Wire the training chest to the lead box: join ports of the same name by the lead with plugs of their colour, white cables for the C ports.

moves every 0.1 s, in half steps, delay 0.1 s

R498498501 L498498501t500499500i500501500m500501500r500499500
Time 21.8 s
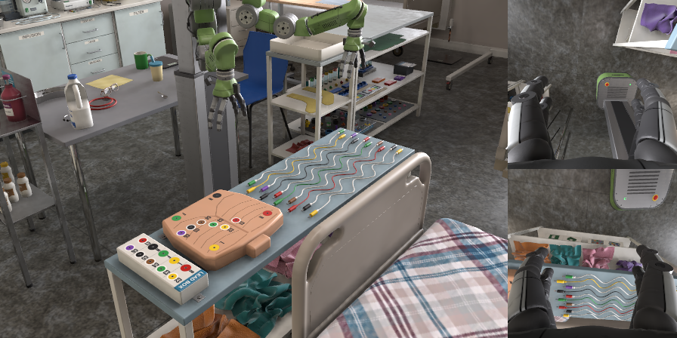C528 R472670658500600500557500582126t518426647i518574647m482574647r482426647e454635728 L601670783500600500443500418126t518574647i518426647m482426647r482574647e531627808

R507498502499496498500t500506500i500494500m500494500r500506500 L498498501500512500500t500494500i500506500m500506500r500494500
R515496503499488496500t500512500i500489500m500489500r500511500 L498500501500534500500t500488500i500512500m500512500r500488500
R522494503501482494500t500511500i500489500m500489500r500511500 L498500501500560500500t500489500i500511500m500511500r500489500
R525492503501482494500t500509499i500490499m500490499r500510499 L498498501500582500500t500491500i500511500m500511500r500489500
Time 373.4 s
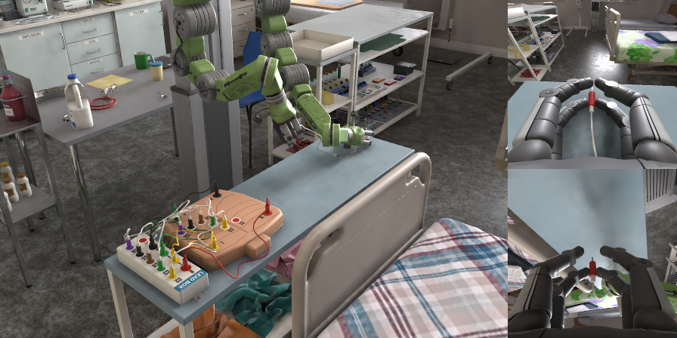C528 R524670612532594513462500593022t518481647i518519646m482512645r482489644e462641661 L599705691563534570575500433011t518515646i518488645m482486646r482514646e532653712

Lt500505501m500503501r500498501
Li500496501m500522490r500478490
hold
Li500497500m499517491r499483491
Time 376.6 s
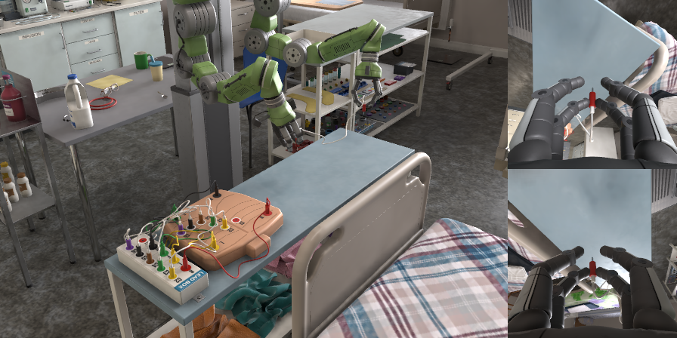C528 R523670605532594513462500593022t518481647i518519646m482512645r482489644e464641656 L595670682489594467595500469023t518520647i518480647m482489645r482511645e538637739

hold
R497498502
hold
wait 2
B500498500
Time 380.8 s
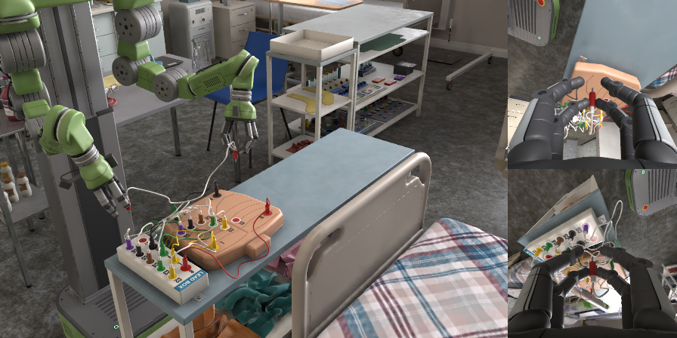C528 R409669522532594512464500593022t518481647i518519646m482512645r482489644e350641573 L482670597489594468594500467023t518520647i518480647m482489645r482511645e426637655

hold
R504500512500514500500 L479500476
R509502518500526500500 L457500447
R510502520502530499500 L444500430
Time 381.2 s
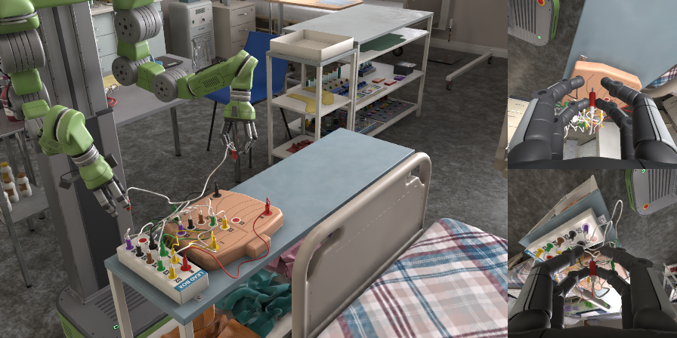C528 R410670523532594510471500596022t518481647i518519646m482512645r482489644e350643575 L479670593489594468595500467023t518520647i518480647m482489645r482511645e425637654

R509504521503530500500 L439500420
R509506518503530500500 L448502412498498501500
R511508514503530500500 L466506410
R510512510500530500500 L507508414
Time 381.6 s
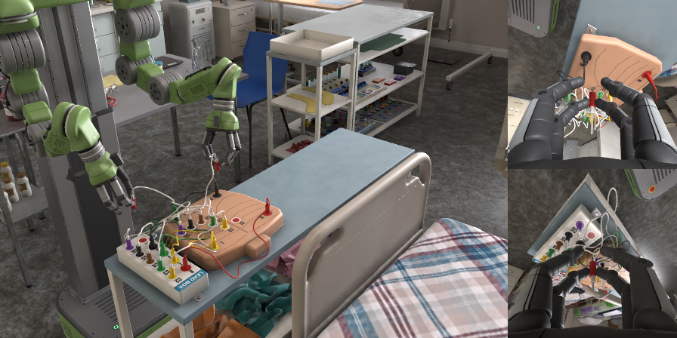C528 R412671526534594504491499600022t518481647i518519646m482512645r482489644e349647578 L468671577489594468595500468023t518520647i518480647m482489645r482511645e423637649

R506520505500530500500 L545512418498500501500
R505542504503524500500 L564520426
R502560503503518500500 L567530436
R498556501500510500500 L551544458499498498500
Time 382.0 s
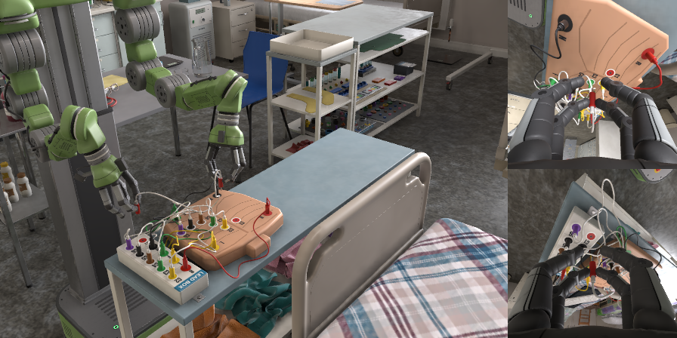C528 R414679527534594498514497599022t518481647i518519646m482512645r482489644e348655582 L476675557487594468595502468023t518520647i518480647m482489645r482511645e436634632

R497542502 L530556480
R498528504 L511550494
R498518504 L502534503
R497510502 L501520504
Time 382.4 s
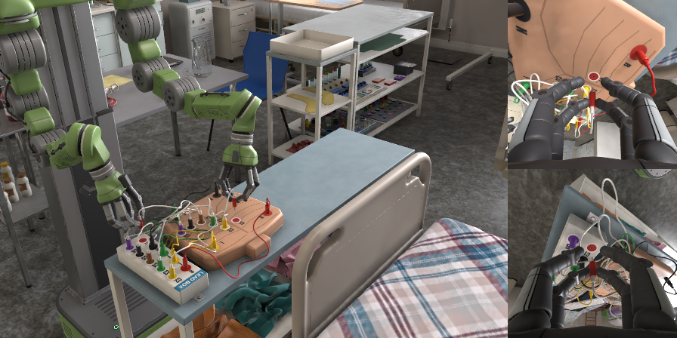C528 R414687527533594497517497599022t518481647i518519646m482512645r482489644e346657584 L482685551487594468595502468023t518520647i518480647m482489645r482511645e438635629

R498508501 L501512502
R500506500 L501508502
L500506503
R498500501
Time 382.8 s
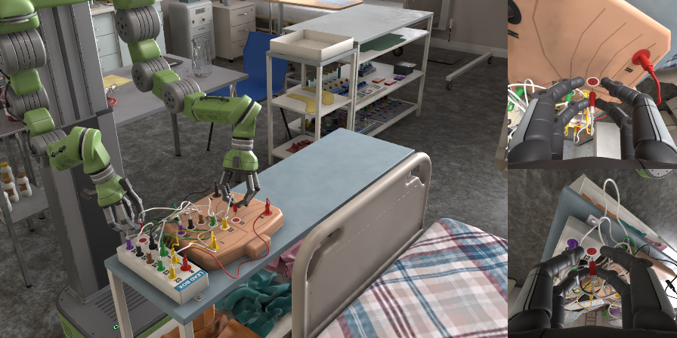C528 R414689527534594497516497599022t518481647i518519646m482512645r482489644e346658584 L482689552488594468595501468023t518520647i518480647m482489645r482511645e438637630

hold
hold
hold
R497508502499500498500 L498506501
R497516502 L498512501
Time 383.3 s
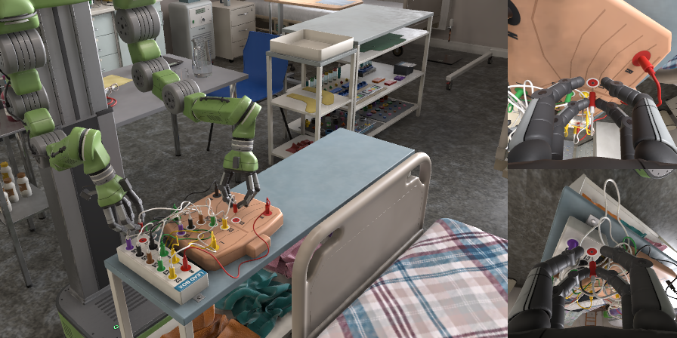C528 R414689527534594497516497599022t518481647i518519646m482512645r482489644e346658584 L482689552488594468595501469023t518520647i518480647m482489645r482511645e438637630

R498516504 L498512501
R500512503 L498512501
R500512503 L498512501
R498510501 L498510501
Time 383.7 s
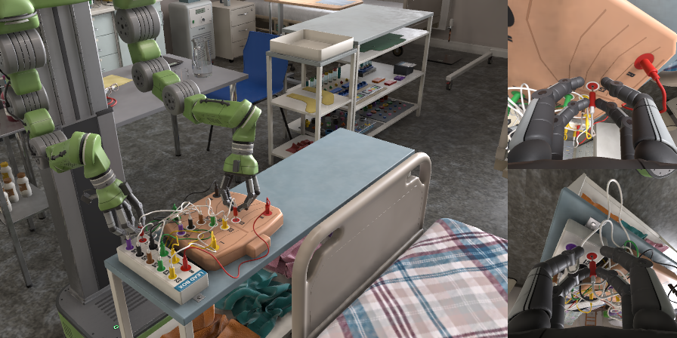C528 R413693527534594496516498599022t518481647i518519646m482512645r482489644e345660585 L482692552488594468595501469023t518520647i518480647m482489645r482511645e438639630

R498508501501500502500 L498508501502500499500
R498508501502502506500 L497508502506500498500
R500508503501500512500 L497508502509500498500
R501508502502500516500 L498510501509500498500
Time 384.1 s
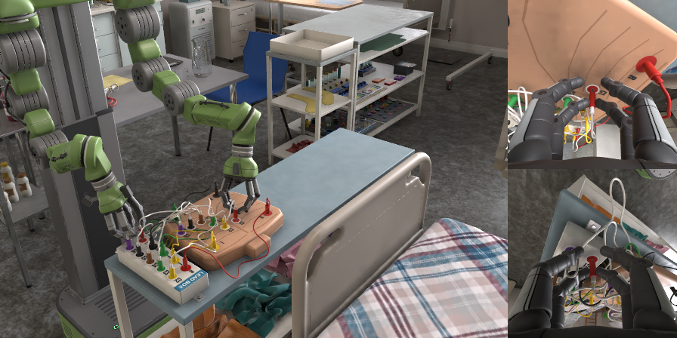C528 R413694527531595497517498598022t518481647i518519646m482512645r482489644e346659584 L482694552489595470595501469023t518520647i518480647m482489645r482511644e438638629

R501506502 L500510503508500497500
R500506503502500506500
hold
R498506501
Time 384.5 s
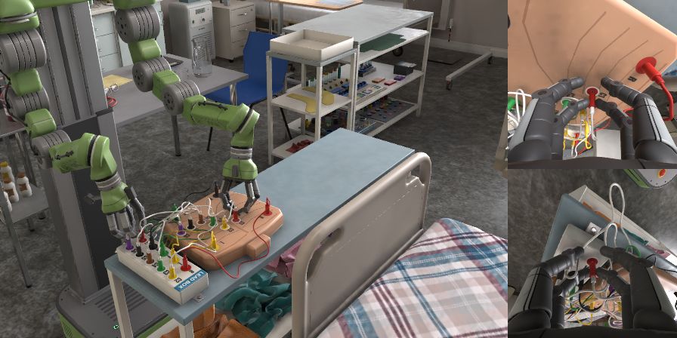C528 R413695527525597498517498599022t518481647i518519646m482511644r482489644e348658583 L482694552491596473595501469023t518520647i518480647m482489645r482511644e438638628

R498506501
hold
hold
R500502503t500503500i500498500m500505502r500495502 L498502501t500497500i500503500m500496502r500505503
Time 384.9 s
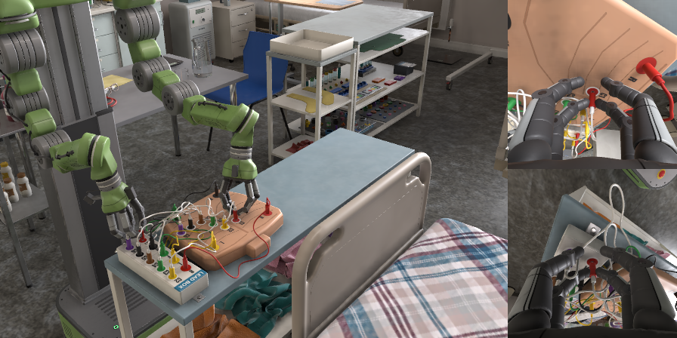C528 R413695527525597498517498599022t518481647i518519646m482511644r482489644e348658583 L482694552491596473595500469023t518520647i518480647m482489645r482511644e438638628

R500498503t500503499i500496499m500500501r500499501 L498498501t500496499i500504499m500500501r500501501
R498498501t500508497i500488496m500492498r500508498 Lt500493497i500510497m500507498r500494498
Rt500501500i500499500m500503501r500496501 L500496503t500499500i500501500m500495501r500504501
R500496503m500505502r500494502 Lm500494501
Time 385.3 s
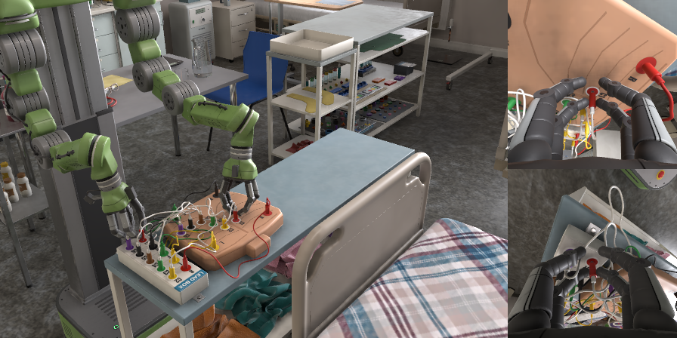C528 R413695527525597498517498599009t518486645i518512644m482512645r482489645e348658583 L482694552490596474595501469012t518514645i518487645m482488646r482513645e438638627

R500494503t500496502m500506501r500493502 Lm500493502r500505502
R501490502499500506500i500502501m500503501r500497501 L498490501506500498500m500497501r500502501
R501486502497500510500m500501500r500500499 L497484500512500496500m500500499
R503484500497500510500m500499500r500501500 L498482497514500495500m500501499r500499499
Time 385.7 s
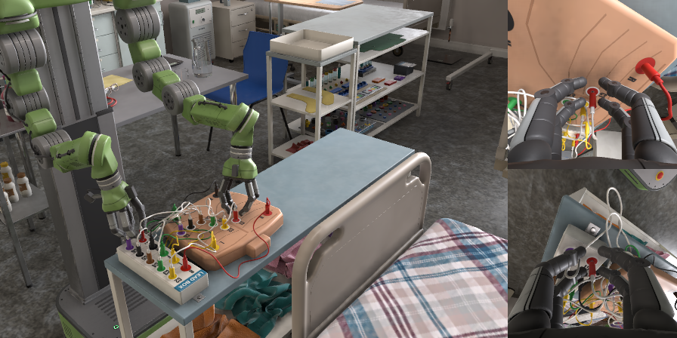C528 R413694527523597498517498599017t518483647i518516646m482518647r482482647e349657582 L482693552491597475595501468016t518516647i518484646m482482647r482517647e438637627

R503486500499502508500t500501500r500501500 L498486497511500494500
L498490501
R498496504 L498496501502500499500
hold
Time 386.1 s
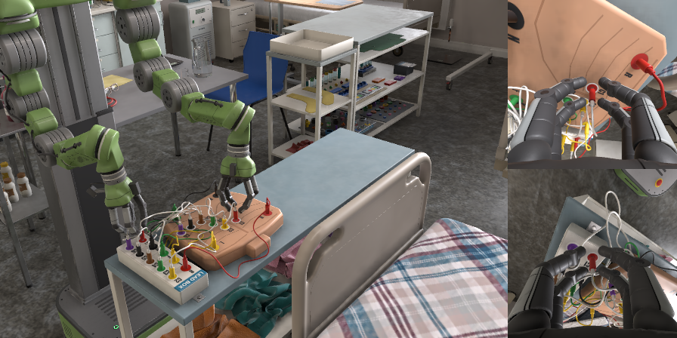C528 R414691527517598497518500598016t518484647i518517646m482517647r482483647e351655581 L482691551495598483595500469017t518516647i518484646m482483646r482516646e438634623

hold
hold
Lt500503500i500497500m500509500r500490499
Lm500518492r500482492
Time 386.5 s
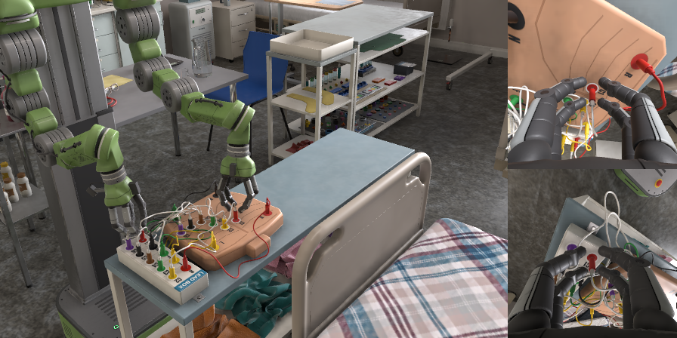C528 R414691528518598497518500598016t518484647i518517646m482517647r482483647e351655581 L482691551495598483595500469017t518516647i518484646m482483646r482516646e438634623

Lm500518492r500482492
Lm500518491r500483491
Lm500517491r500483491
hold
hold
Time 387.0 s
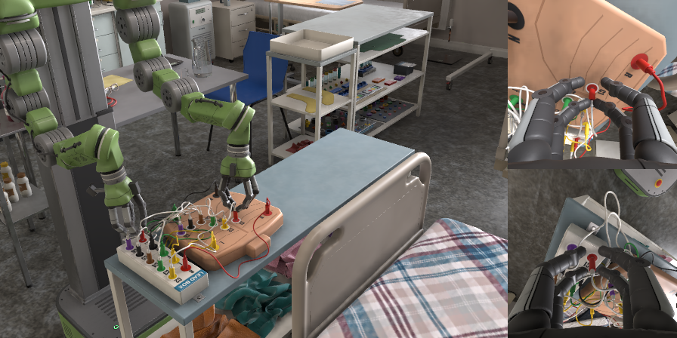C528 R414691527518598497518500598016t518484647i518517646m482517647r482483647e351655581 L482691551495598483595500469022t518519647i518481646m482491644r482508644e438634623

hold
hold
Rt500496500i500503501m500482493r500518493
Ri500503500m500482492r500518492
Rm500482492r500518492
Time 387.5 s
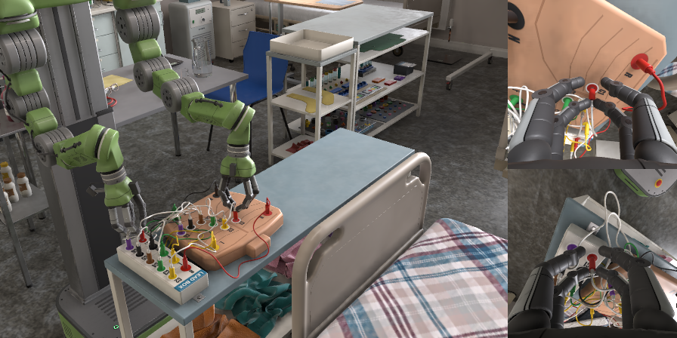C528 R414691527518598497518500598020t518482647i518518647m482510645r482490644e351655581 L482691551495598483595500469022t518519647i518481646m482491644r482508644e438634623

Rm500483491r500517491
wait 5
R498504501 L500500503
R500510500501498502500 L498502504501498502500
R498512501 L498508504
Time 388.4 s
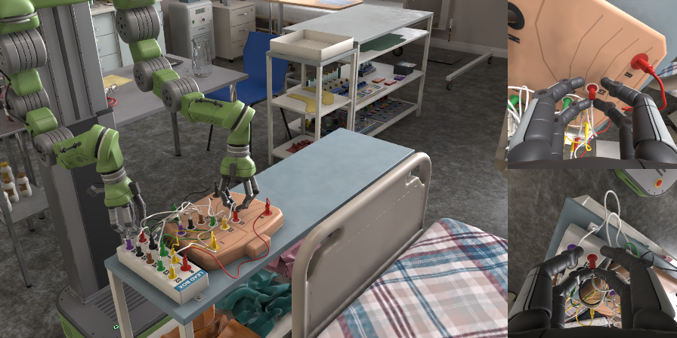C528 R414691527518598497518500598023t518480647i518519646m482509644r482491644e351655581 L482691551495598483595500468022t518519647i518481646m482491644r482508644e438634623

L498514501
R497514502 L497518502
R498520501 L498522504
R498524501r500514493 L499528506
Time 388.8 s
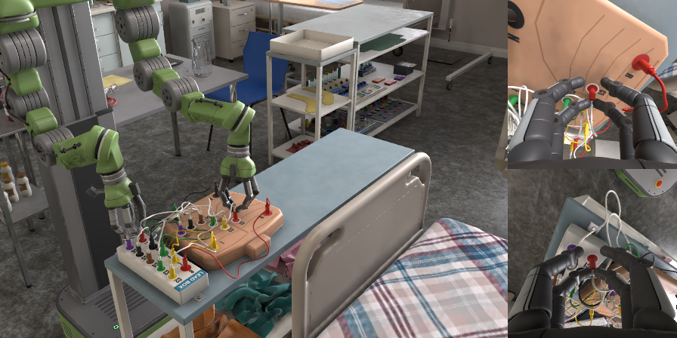C528 R414692527518598497517500599023t518480647i518519646m482509644r482491643e351656581 L482692551494598482595500469022t518519647i518481646m482491643r482508643e438634623

R498522501 L498530507m500513494r500486493
R498524501m500487494r500514494 L496532505
R498524501m500487494
R498524501 L497524502
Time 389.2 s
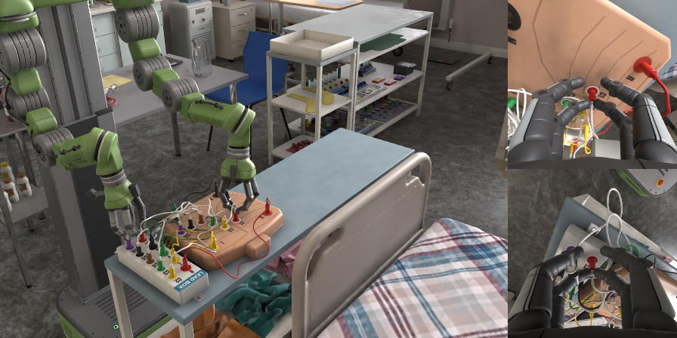C528 R414693527519598496517500599023t518480647i518519646m482508643r482491643e351656581 L482693552494598482595500470022t518519647i518481646m482491642r482509643e438635623

hold
hold
R498508501t500501500i500499500m500507504r500494504 L498508501t500499500i500501500m500493504r500506504
R500496500t500507498i500491498m500500502r500501502 L498496501t500494498i500508498m500500502r500499501
R501494502i500491497r500502500 L498494501t500494498
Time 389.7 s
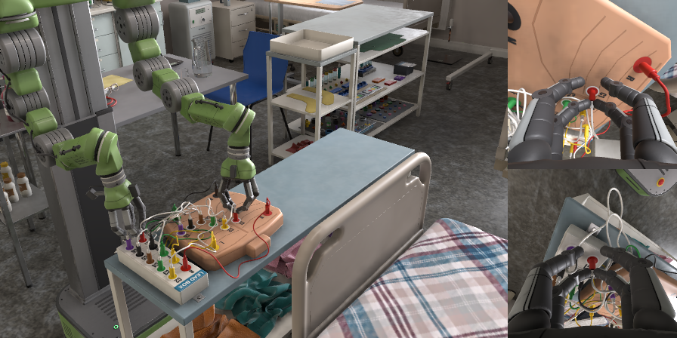C528 R414693527518598497517500599023t518480647i518519646m482509643r482490643e351656581 L482693552494598482595500470022t518519647i518481646m482491643r482509643e439634623

R500496503m500496500r500504499 Lt500494498i500507498m500504499r500496499
Rt500498501i500503502m500506502r500493502 Lt500502501i500497501m500494502r500508502
R497494502m500508503r500491503 L498492504m500492503r500509503
R494484502m500509502r500491502 L500476510i500496502r500510503
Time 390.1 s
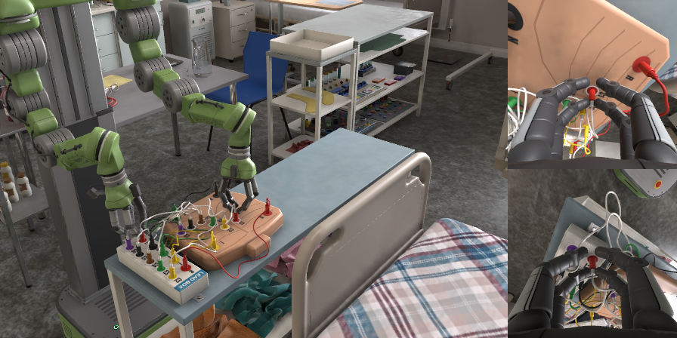C528 R414693527517599497517500599009t518486645i518512644m482511645r482489645e351655581 L482692552494598484595501469009t518513645i518488645m482489645r482511645e438634623

R488470501m500503501r500497501 L503458518i500498501m500498500r500503501
R482456503i500501500m500499500r500501500 L507444532r500499500
R477448503499498498500 L509438551497500500500
R472446496500490497500 L509450571496500501500
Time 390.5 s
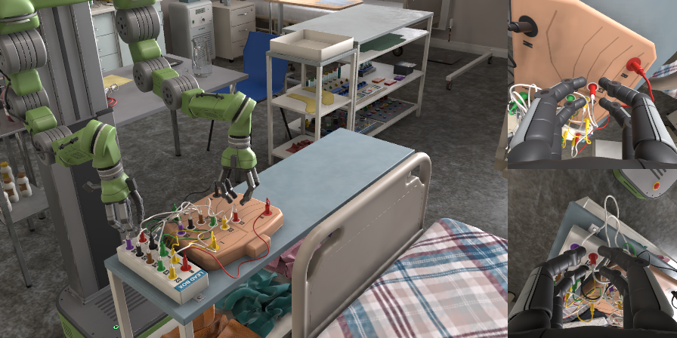C528 R411685527517598497517500599016t518484646i518516647m482518647r482482647e350652581 L483682557494598483595500469017t518516646i518484646m482483646r482518647e438632628

R467450490501482494500 L508466587494500502500
R469464483501478494500 L510478596495500504500
R470480477501476494500 L510484596495500504500
R473486475501476492500 L510488596492502503500
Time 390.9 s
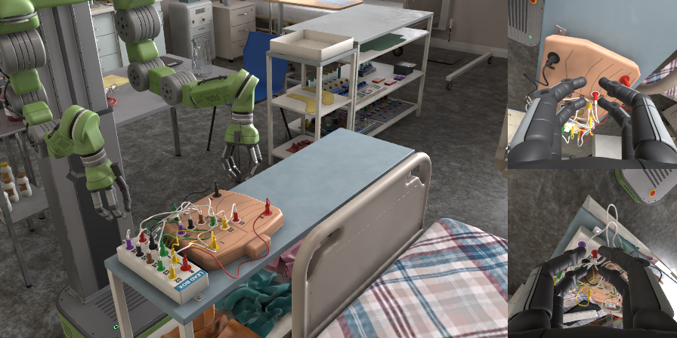C528 R405676525521598500506499600016t518484646i518516647m482517647r482483647e349648580 L485676573494598479595500470017t518516646i518484646m482483646r482517647e435633638

R475488477501476492500 L510490596492502503500
R473488478500476493500 L510488596495500504500
R473486478500476493500 L510488598495500504500
R473486478500476493500 L508488597492500503500
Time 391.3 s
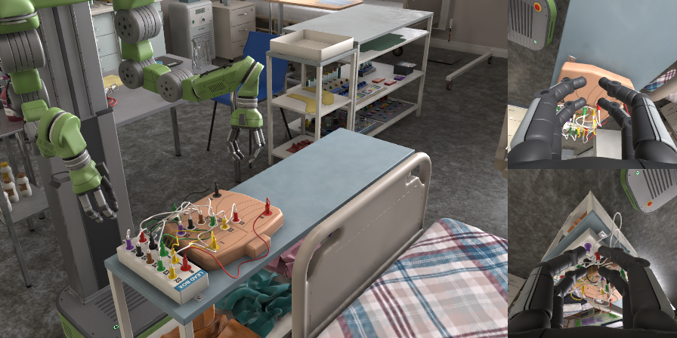C528 R400674520526596505487499599016t518484646i518516647m482517647r482483647e347645577 L488673593492596474595500469017t518516646i518484646m482483646r482517647e431635651

R473486478500476493500 L509488594492500503500e489508538
R475486477500476493500 L507488585495500504500e496512528
R477486480501478494500e499488488 L506492571497500502500e497502522
R486492488502486496500 L503496540
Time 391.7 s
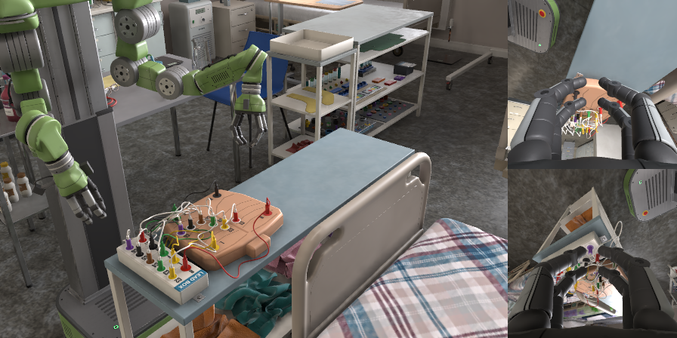C528 R394670514531594511466500594016t518484646i518516647m482517647r482483647e345639572 L490670615490594468595500469017t518516646i518484646m482483646r482517647e428636661

L500500513
hold
L498500501
hold
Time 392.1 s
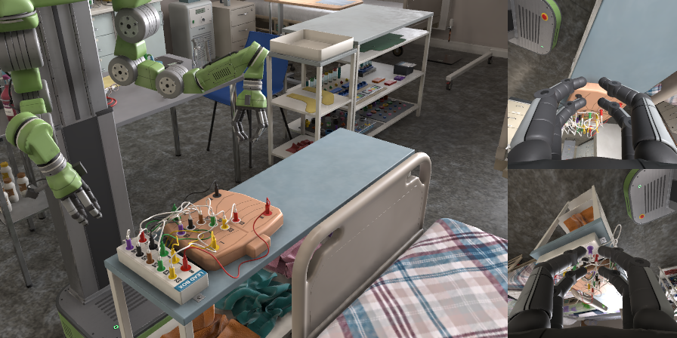C528 R393670513531594513463499593016t518484646i518516647m482517647r482483647e345639571 L490670618490594468595500469017t518516646i518484646m482483646r482517647e428636661

hold
hold
hold
hold
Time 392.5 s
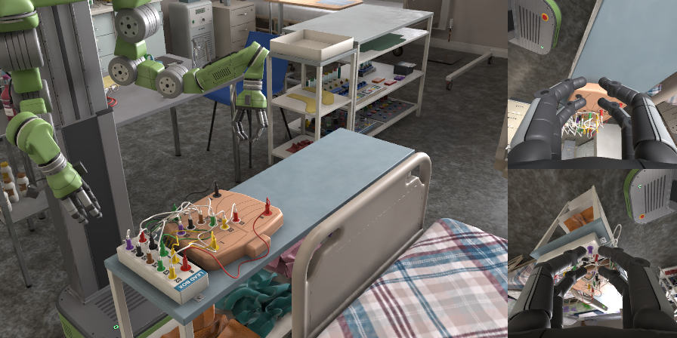C528 R393670513531594513463500593016t518484646i518516647m482517647r482483647e345639571 L490670618489594468595500469017t518516646i518484646m482483646r482517647e428636661

hold
hold
hold
hold
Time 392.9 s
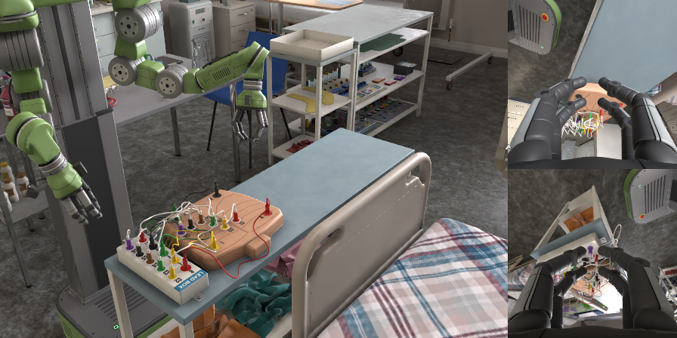C528 R393670513531594513463500593016t518484646i518516647m482517647r482483647e345639571 L490670618489594468595500469017t518516646i518484646m482483646r482517647e428636661

done
